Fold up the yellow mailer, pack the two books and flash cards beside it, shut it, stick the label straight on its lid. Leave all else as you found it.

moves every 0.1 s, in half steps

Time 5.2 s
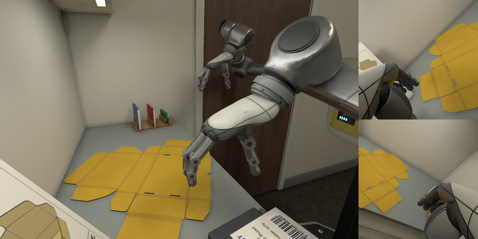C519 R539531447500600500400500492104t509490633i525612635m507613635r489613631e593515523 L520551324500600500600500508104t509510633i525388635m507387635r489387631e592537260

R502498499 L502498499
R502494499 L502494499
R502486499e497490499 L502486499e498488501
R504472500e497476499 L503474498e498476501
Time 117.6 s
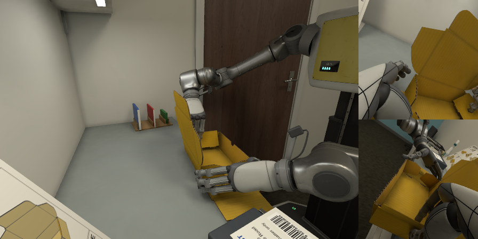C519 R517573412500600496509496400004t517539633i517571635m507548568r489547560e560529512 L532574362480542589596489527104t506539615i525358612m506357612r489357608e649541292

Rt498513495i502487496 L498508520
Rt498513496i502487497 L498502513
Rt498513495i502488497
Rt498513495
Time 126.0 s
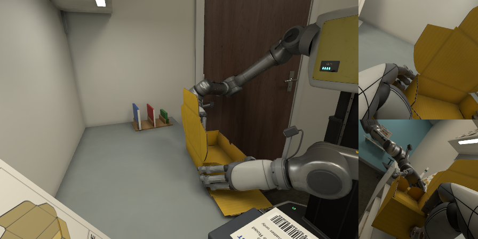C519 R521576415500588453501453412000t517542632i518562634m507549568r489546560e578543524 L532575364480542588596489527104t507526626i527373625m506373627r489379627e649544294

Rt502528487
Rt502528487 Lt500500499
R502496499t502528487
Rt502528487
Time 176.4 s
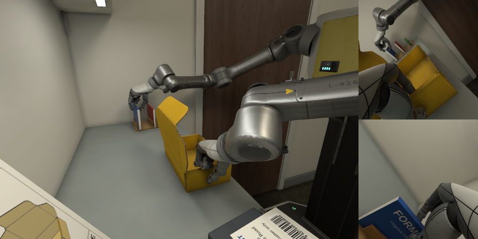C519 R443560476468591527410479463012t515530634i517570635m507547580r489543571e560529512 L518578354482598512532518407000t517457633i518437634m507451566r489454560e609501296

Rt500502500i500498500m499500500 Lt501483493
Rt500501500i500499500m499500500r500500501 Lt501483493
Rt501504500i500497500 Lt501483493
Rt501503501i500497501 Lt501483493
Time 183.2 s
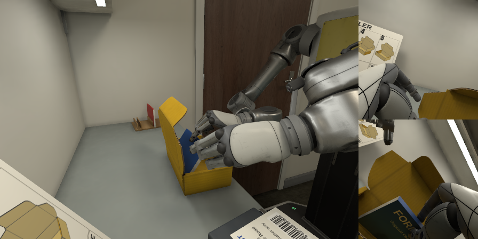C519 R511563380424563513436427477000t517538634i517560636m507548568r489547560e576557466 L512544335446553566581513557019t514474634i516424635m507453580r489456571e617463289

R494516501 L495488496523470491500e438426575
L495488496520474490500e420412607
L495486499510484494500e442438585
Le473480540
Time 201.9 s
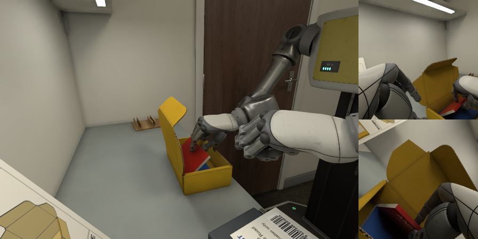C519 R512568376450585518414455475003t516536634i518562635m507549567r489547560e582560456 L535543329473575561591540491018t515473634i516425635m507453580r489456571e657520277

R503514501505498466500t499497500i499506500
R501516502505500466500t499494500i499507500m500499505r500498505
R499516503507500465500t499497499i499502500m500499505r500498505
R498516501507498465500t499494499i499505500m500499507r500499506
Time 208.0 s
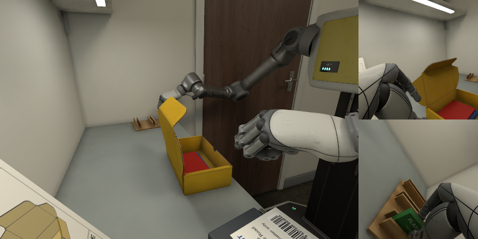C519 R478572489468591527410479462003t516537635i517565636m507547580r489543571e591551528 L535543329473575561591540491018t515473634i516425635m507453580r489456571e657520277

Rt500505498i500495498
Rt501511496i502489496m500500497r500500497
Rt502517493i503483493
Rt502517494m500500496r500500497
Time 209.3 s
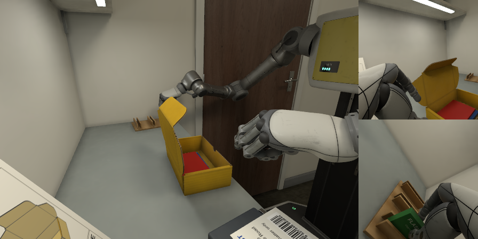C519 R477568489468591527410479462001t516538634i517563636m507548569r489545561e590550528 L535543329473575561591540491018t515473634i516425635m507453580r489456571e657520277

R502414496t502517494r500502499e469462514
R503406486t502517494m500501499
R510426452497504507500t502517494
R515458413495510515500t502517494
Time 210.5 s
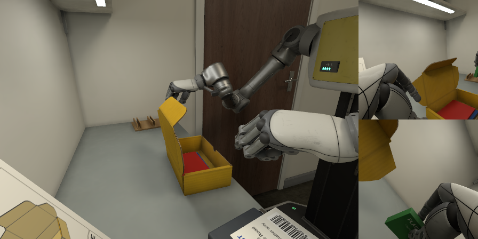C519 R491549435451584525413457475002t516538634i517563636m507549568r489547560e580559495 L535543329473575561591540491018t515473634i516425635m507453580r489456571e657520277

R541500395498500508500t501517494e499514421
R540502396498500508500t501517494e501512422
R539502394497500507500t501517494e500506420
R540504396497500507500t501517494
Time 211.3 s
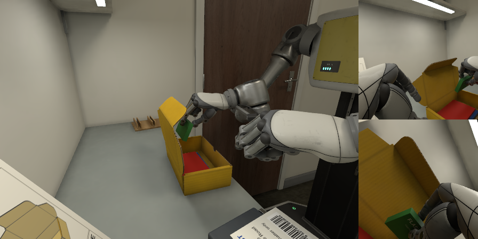C519 R506553389437575521422441477002t516538634i517563636m507549568r489547560e579560465 L535543329473575561591540491018t515473634i516425635m507453580r489456571e657520277

R526532412494500518500t501517494e492484449
R518542426493498516500t501517494e510498452
R508552455495498515500t501517494e514504473
R497558480494498513500t501517494e511506491
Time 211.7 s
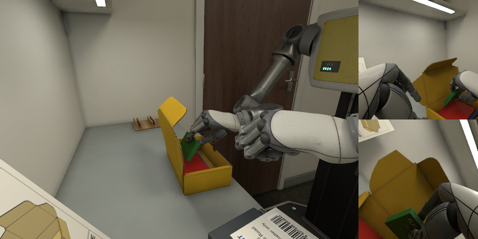C519 R509562375428567519430431480002t516538634i517563636m507549568r489547560e580559456 L535543329473575561591540491018t515473634i516425635m507453580r489456571e657520277

R488550496495498508500t501517494
R486536499498498504500t501517494
R491518501t501517494
Rt501517494
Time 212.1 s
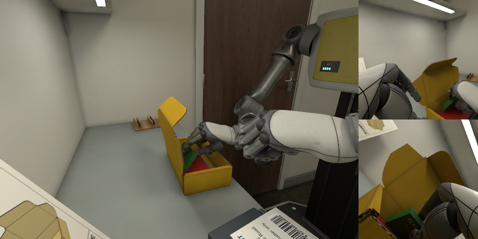C519 R506569374426565517432429480002t516538634i517563636m507549568r489547560e581559456 L535543329473575561591540491018t515473634i516425635m507453580r489456571e657520277

R502498503t501517494
Rt501517494
Rt501517494
Rt501517494
Rt501517494
R500496504t501517494
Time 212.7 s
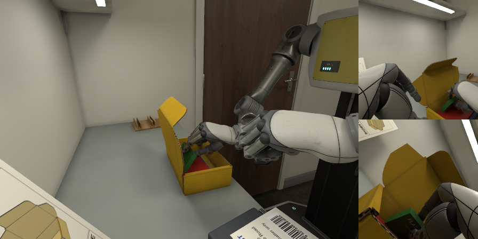C519 R506569374427566517432429480002t516538634i517563636m507549568r489547560e581559456 L535543329473575561591540491018t515473634i516425635m507453580r489456571e657520277

Rt501517494
R500498504t501517494
Rt501517494
Rt501517494
R502498503501500497500t500508497i501491497
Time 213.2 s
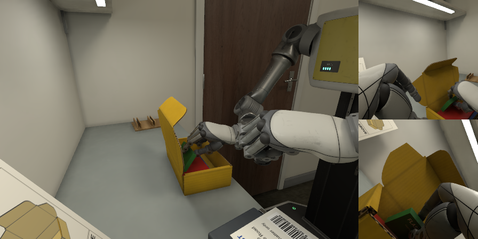C519 R506569374427566517432429480002t516538634i517563636m507549568r489547560e581559457 L535543329473575561591540491018t515473634i516425635m507453580r489456571e657520277

R502500503500498488500t500499500i500499500
R502502503498496482500i500501500
R505502504500496481500i500501500
R505502504503496477500
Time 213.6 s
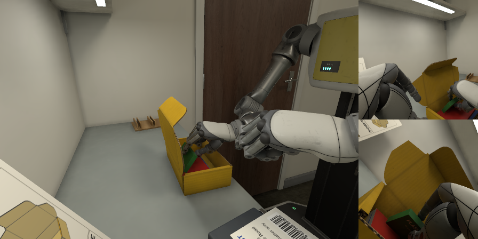C519 R506570375434573516425437478004t516536634i517564636m507549568r489547560e581560457 L535543329473575561591540491018t515473634i516425635m507453580r489456571e657520277

R505504504503496470500t500501500
R507504503504498465500t500498500i500503500
R509502504506498464500t499494499i499508499m500499503r500499503e492488479
R508500502508498463500t499498499i499503499e486484478
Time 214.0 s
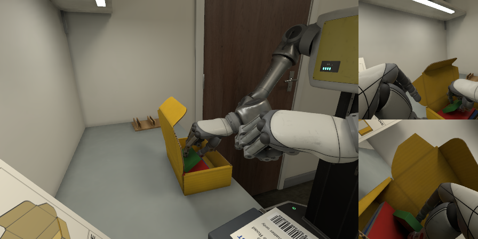C519 R508572375453587517413458475009t516533634i517568636m507549568r489547561e581559454 L535543329473575561591540491018t515473634i516425635m507453580r489456571e657520277

R507498503507498461500t499495499i499504499m500499505r500498505
R507498503505498469500t499495500i500505500m500499505r500499505
Rt498491500i500508500m499500505r500499505
Rt498488500i500512500m499501504r500499505
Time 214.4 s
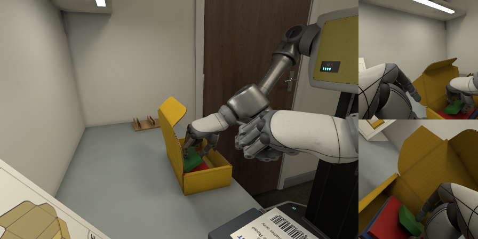C519 R510572375471594520407477472019t515526634i516575635m507547575r489545568e580557451 L535543329473575561591540491018t515473634i516425635m507453580r489456571e657520277

Ri500509500m500500502
Rt499496500i500504500m500500502
R500488504500502496500t501505500i500497500m500499504 L499498503502498499500
R500452507501502483500r500500501 L490498504508490498500
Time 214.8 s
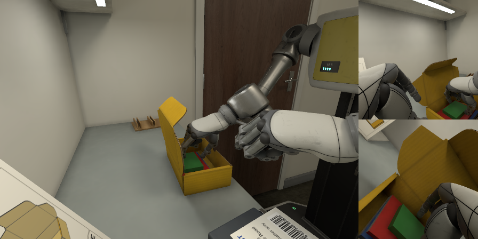C519 R510572375472594520406478473030t513519634i516583635m507547578r489544571e579556450 L535543329473574561591540492018t515473634i516425635m507453580r489456571e657520277

R498420520508500474500i500496500 L479496504513484494500
R493422549519500486500t500501500i500499500 L474496504516480492500
R486442577528502499500t500508499i501492499m500500498r500500498 L474498504516478492500t500501500
R483458595532504506500t500501500i500498500m500501500r500499500e463478539 L477498505516478492500
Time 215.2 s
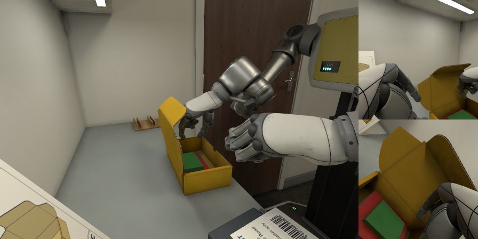C519 R509558385482593531404491472022t514524634i517578635m507547580r489544571e573550449 L529543329468569565593535509018t515474634i516425635m507453580r489456571e655526280

R478464598533504508500t500504500i500495500m500500499r500500499e464480548 L477498505516480492500
R474468588526506508500t500510498i501489498m500500497r500500497e470484547 L474498504517480494500
R472472573510506505500t500498500i500501500m500500501r500500501 L473498502517478494500i500499500
R477478551484506500500i499505501r500500502 L476500503516478492500
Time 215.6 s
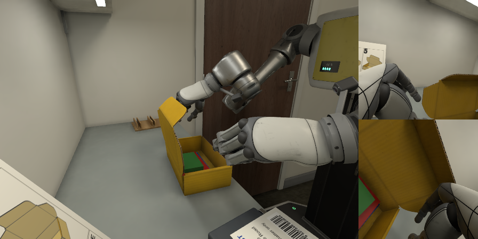C519 R503550403478586546404490473011t516532633i517570634m507547578r489543569e567548459 L523542329461562568592528527019t514474634i516425635m507453580r489456571e652535286

R483484534463508497500 L477498505516478492500
R484484524453508496500 L475496506515478493500
R483488522453508496500t500499501 L475498506515480493500
R480488521453508496500 L474498504516480492500
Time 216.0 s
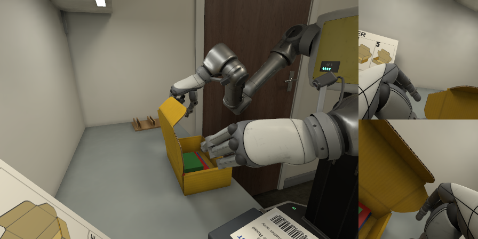C519 R499548408483597519402487482022t514524634i516577635m507547580r489544572e570552464 L517542329454556569588518544020t514474634i516424635m507453580r489456571e648544294

R480488521451508497500 L474498504516478492500
R482490520451508497500 L474498504517478494500
R482490520451508497500i500499500e521520515 L475498506517480494500
R481490519451508497500e516516526 L477496505516480492500
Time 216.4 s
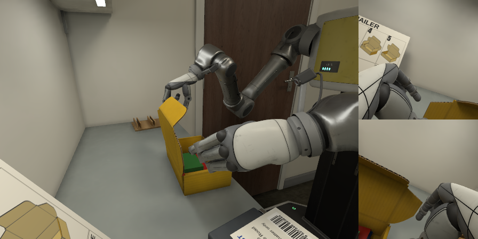C519 R495546410487598484401486493022t514524634i516577636m507547580r489544572e575557467 L511542330447550569581507558020t514474634i516424635m507453580r489456571e642551303

R479492520451508497500t500501500e513514537 L480496505514480492500
R481492519450508495500e517516527 L487498506
R482492520450506495500 L496498505502496499500
R483492518451506497500e524520513
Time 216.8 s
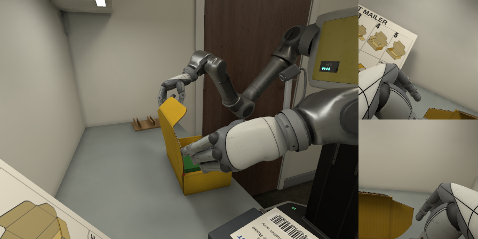C519 R490544413489586451401489503021t514525634i516577636m507547580r489544572e579560472 L508541330443547567576499565020t514474634i516424635m507453580r489456571e638553309

R484494517451508497500e521518527
R483494518450508495500e524518520
R480496517450508495500e527518507
R482498516451508497500e526516515
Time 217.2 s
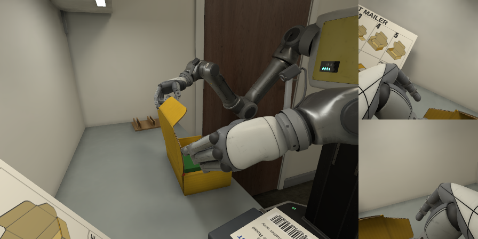C519 R486542415488564424401496511021t514525634i516577636m507547580r489544572e584564476 L508541330443547567576500565020t514474634i516424635m507453580r489456571e638553309

R484500508456508497500t500501500i500499500e522514513 L498502504t500499500
R489512481473506498500t500506499i500495499m500500499r500500499e511508498 L483512522i500501500
R491524454t501502500i500498500m500499500r500500499e500500493 L469522538t501498500i500502500
R492526449m500500501r500499500e494496490 L468526540i500501500
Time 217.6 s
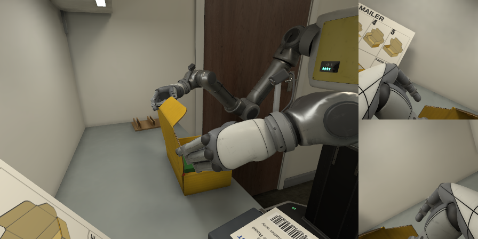C519 R482544410486547413401501516015t515528634i517574635m507547580r489544571e587566478 L504544334443547567576500565018t515473634i517425635m507453580r489456571e635554312

R496520458t501507499i501494499m500500499r500500499e493496493 L475522532t501492499i501507499m500500499r500500499
R501508478t500501500i500498500m500501500r500500501 L488510519t500499500i499502500m499500500r500500501
R504500495t500503499i500497499r500501500 Lt500497499i500503499r499500500
Rt499497501i499501501m500500501r500500501 Lt499502500i499499500m500500501r500500501
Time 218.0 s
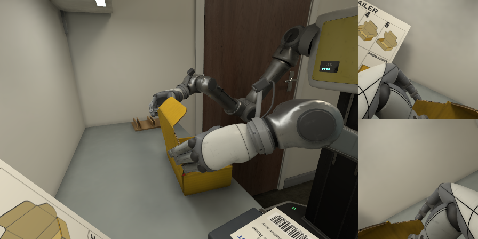C519 R482547405486547413401500516012t515531634i517572635m507547580r489544571e586566477 L500547339443547567576500565013t515470634i516428635m506453580r489456571e632556316

hold
Rt500498500
hold
R502498499 L502498499
L502498496
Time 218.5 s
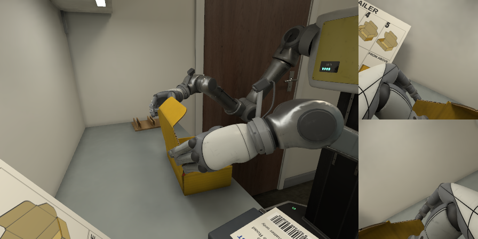C519 R482547405486547413401500516014t515529634i516572636m507547580r489543572e586566477 L500547338443547567576500565014t515471634i516428635m507453580r489456572e632556316

hold
hold
hold
Rt500501500i500496499 Lt500499500i500501500
Rt501504501i501493500 Lt500496500i500504500
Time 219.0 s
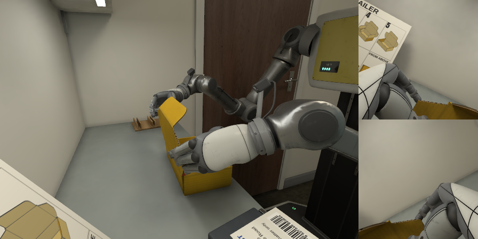C519 R482547405486547413401500516014t515529634i516571636m507547580r489543572e586566477 L500547338443547567576500565014t515470634i516428635m507453580r489456572e632556316

Ri500494500
Rt500504500i500495500 Lt500496500i500504500
Rt501506500i500494500 Lt500497500i500504500
Ri501494500 Lt500497500i500504500
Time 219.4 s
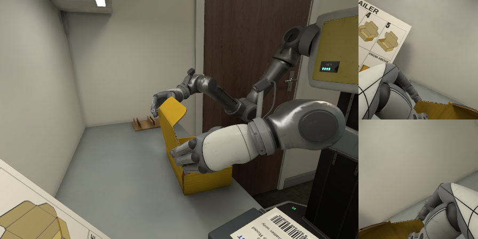C519 R482547405486547413401500516005t516534634i517564636m507547580r489543572e586566477 L500547338443547567576500565007t516466634i516433635m507453580r489456572e632556316

Rt501505500i501494500 Lt500497500i500504500
Rt501505500i501494500 Lt500497500i500504500
Rt501505500i501495500 Lt500497500i500504500
Rt500501500i500497499 Lt501497500i501504500
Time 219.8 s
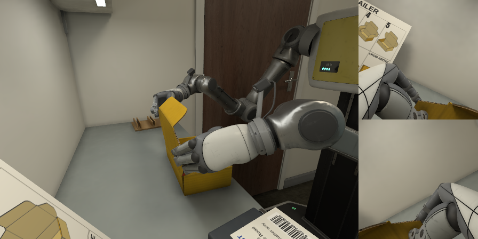C519 R482547405486547413401500516000t517539635i518559637m507547580r489543572e586566477 L500547338443547567576500565001t516462634i517438635m507453580r489456572e632556316

Rt501509497i502489496m500500499r500500499 Lt501497500i501505500
Rt502519493i503483493m500500496r500500497 Lt501497500i501505500
Rt503526489i503482491 Lt500497501i500505500
Rt503527489i502485492m500500496r500500497 Lt499500500i500502499
